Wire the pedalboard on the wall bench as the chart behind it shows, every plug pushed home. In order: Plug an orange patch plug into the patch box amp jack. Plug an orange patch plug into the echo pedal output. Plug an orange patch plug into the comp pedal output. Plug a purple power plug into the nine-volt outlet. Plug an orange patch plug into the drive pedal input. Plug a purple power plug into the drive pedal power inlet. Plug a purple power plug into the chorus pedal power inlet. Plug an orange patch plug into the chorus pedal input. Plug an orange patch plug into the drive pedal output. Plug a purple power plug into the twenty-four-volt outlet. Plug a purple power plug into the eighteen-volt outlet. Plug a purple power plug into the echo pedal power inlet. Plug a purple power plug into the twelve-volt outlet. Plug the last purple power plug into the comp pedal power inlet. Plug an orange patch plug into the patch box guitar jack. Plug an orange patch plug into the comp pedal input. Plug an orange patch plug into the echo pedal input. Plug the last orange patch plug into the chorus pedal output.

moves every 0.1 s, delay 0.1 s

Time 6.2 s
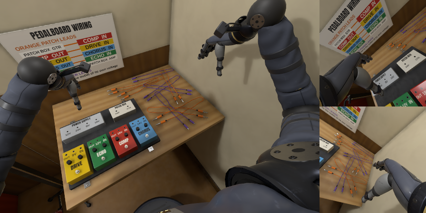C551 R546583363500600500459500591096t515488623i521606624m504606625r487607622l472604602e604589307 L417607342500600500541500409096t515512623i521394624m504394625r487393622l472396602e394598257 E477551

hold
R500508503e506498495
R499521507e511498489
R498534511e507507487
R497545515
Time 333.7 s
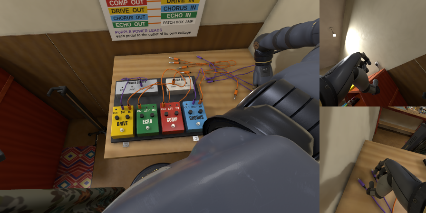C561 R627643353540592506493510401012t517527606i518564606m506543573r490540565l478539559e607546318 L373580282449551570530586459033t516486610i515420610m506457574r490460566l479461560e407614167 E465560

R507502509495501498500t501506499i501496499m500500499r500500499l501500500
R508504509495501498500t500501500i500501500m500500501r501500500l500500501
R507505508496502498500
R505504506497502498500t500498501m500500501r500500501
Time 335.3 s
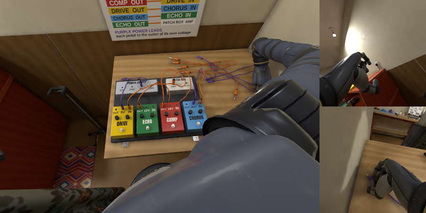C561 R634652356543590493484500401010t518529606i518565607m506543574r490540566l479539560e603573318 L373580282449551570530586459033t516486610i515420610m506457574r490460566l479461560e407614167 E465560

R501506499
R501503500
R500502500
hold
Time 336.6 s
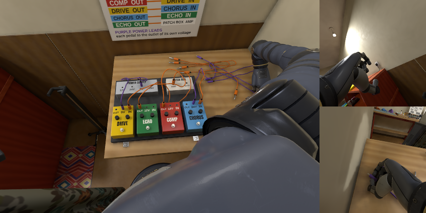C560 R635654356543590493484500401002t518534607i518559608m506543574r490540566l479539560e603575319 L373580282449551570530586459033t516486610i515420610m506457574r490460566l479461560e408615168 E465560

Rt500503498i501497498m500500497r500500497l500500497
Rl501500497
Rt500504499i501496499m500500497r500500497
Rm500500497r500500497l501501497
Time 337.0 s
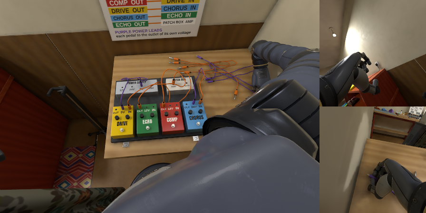C561 R635654356543590493484500401001t518535605i519558607m506543572r490540563l479539558e603575318 L373580282449551570530586459033t516486610i515420610m506457574r490460566l479461560e407614168 E465560

Ri500496499m500500497
Rm500500497r500500497
Rm500500497r500500497l500500498
R500500500t501509496i501492496m500500497r500501498l500500498
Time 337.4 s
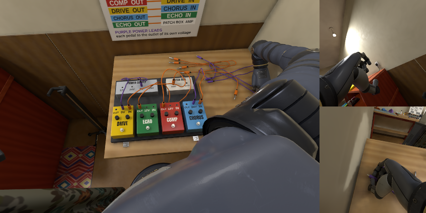C560 R635654356543590493484500401000t518535606i518557607m506543568r490540560l479540555e603575319 L373580282449551570530586459033t516486610i515420610m506457574r490460566l479461560e407614168 E465560

R499497500t502515491i503486491l500501498
R499489500t503517490i504484490m500501498r500501499
R498479501t502512494i502488493m500501498r500501498l500501498
R497472502t502508497i502491496m500501497
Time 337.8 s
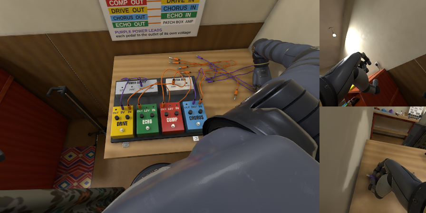C561 R634650356543590493484500401000t517537605i520556608m506544565r490541558l479541552e604571318 L373580282449551570530586459033t516486610i515420610m506457574r490460566l479461560e407614167 E465560

R496469502
R497475502i497492495r499501499l500501499
hold
R500498500
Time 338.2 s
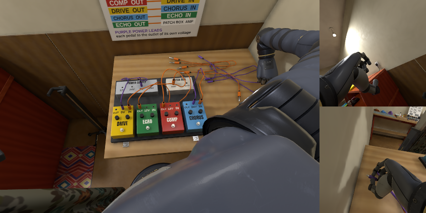C561 R633640357543590493484500401000t517536606i519556608m506545563r490542556l478542551e606563318 L373580282449551570530586459033t516486610i515420610m506457574r490460566l479461560e408614168 E465560

hold
hold
hold
R494502498500505500500
R488505496500510500500
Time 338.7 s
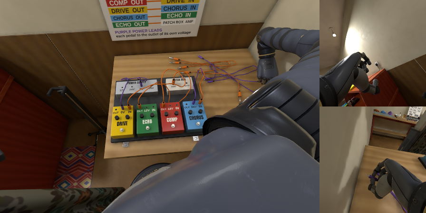C561 R633640357543590493483500401000t517536606i519556608m506545562r490542556l478542551e606563318 L373580282449551570530586459033t516486610i515420610m506457574r490460566l479461560e407614168 E465560

R484508494500514501500
R481509493499517501500
R479508492499519500500
R479506492500519500500
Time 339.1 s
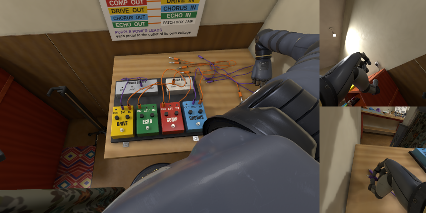C561 R625644353540590483461499408000t517536606i519556608m506545562r490542556l478542551e605568318 L373580282449551570530586459033t516486610i515420610m506457574r490460566l479461560e407614167 E465560

R480503492500519500500t503510495i502491495r500501500
R479501492500519500500t503509495i502492495
R479500493500518500500
R479499493500518500500t502510495i501491494
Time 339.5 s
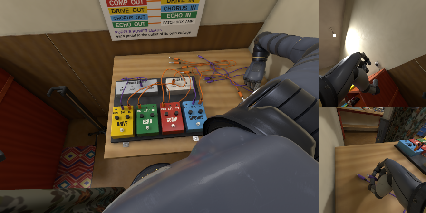C561 R617645350535590473439500421000t518536606i519556608m506545562r490543556l478542551e606567317 L373580282449551570530586459033t516486610i515420610m506457574r490460566l479461560e407614167 E465560

R478499494500519501500t502509496i501492495
R478499494500519501500t502510495i501491494
R478500494500519500500t502512494i502489493
R478500495500519500500t503514493i503488492
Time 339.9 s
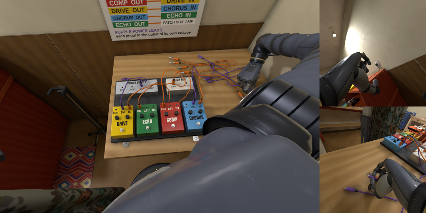C561 R607645347526590465420500440000t518536606i519556608m506545562r490543556l478542551e607561317 L373580282449551570530586459033t516486610i515420610m506457574r490460566l479461560e407614167 E465560

R477499495500519501500t503516491i503486490
R477499495500519501500t503517489i501483488
R478500496500519500500t504519488i504483487
R479500497500518500500
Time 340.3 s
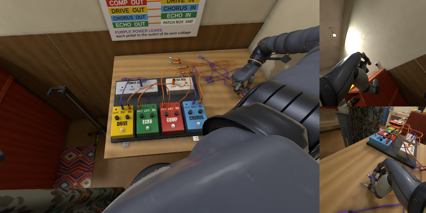C561 R597645344515590459406500466000t518537606i519556608m506545562r490543556l478542551e607551318 L373580282449551570530586459033t516486610i515420610m506457574r490460566l479461560e407615167 E465560

R482499499500517501500
R484499502500515501500
R485500503500514500500t503517489i504484488
R486500504500514500500t503513493i503487492m500501499r500501499
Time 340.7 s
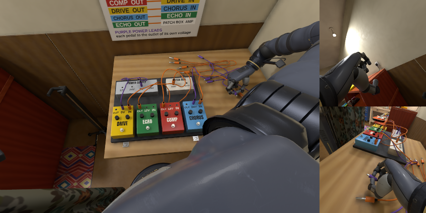C561 R588645343504590456400500491000t518537606i519556608m506545562r490543556l478542551e606545319 L373580282449551570530586459033t516486610i515420610m506457574r490460566l479461560e407615168 E465560

R486500504500514501500t502508496i502491495r500501498l500500499
R486500504500514501500i502492495r500501499
R486500504500514500500
R486499504500515500500m500500501l500500501
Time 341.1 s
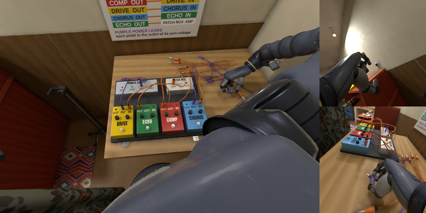C561 R581645345494590456401499512000t519537606i519556608m506546562r490544555l478542550e609546314 L373580282449551570530586459033t516486610i515420610m506457574r490460566l479461560e407614168 E465560

R484499505501516500500
R482501505501517500500
R483506505500517500500
R486512505500516500500
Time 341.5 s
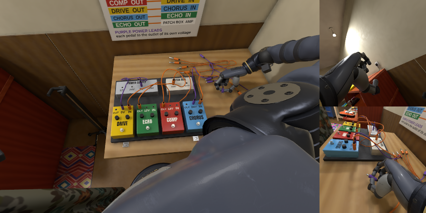C561 R573645347482590460408500539000t519537606i520556608m506546562r490544555l478542551e614547307 L373580282449551570530586459033t516486610i515420610m506457574r490460566l479461560e407614168 E465560

R491515503500509500500
R496515501t501510495i501490493r500499500
R500512500t501509496i501491494
R501508500t501508496i501492495
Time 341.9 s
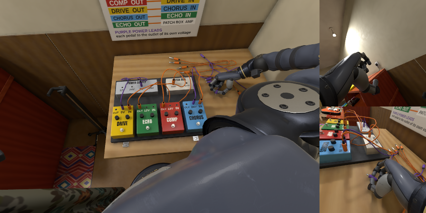C561 R570652348478590461413500549000t519537606i519556608m506546562r490543555l478542551e614552307 L373580282449551570530586459033t516486610i515420610m506457574r490460566l479461560e407614167 E465560

R500505500l501500500
R500504500
R500502500
hold
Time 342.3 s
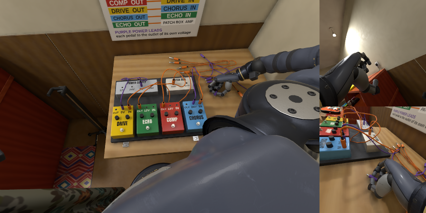C561 R570654348478590461413500549000t519537606i519556608m506546562r490543556l478542551e614553307 L373580282449551570530586459033t516486610i515420610m506457574r490460566l479461560e407614168 E465560

hold
hold
Rt501504498i501496498
R501501499500501499500t500499500i500500501
Rt500498500i500502500
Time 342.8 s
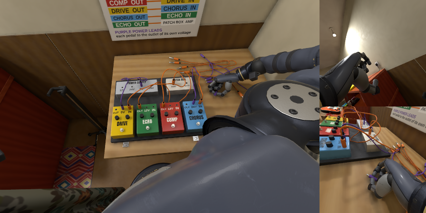C561 R570654348478590462413500549000t519537606i519556608m506546562r490543556l478542551e614553307 L373580282449551570530586459033t516486610i515420610m506457574r490460566l479461560e407614168 E465560

Rt500497501i500503500
Rt500496500i499504499
Rt500492500i499508499m500499503r500498502l500499502
R499496500t499494500m500499506r500499504l500499503
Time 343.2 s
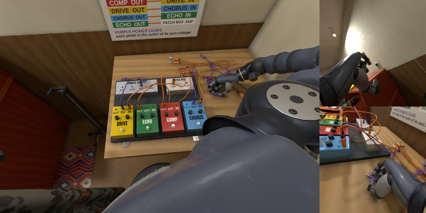C561 R570654348478590462413500550006t519533606i518560608m506546563r490543556l478542551e615553307 L373580282449551570530586459033t516486610i515420610m506457574r490460566l479461560e407614167 E465560

R500492501r500497505l501498506
R503486504m500500506r500499506l500499503
R506481508m500500505
R508475515m500499505r500500504l500500502
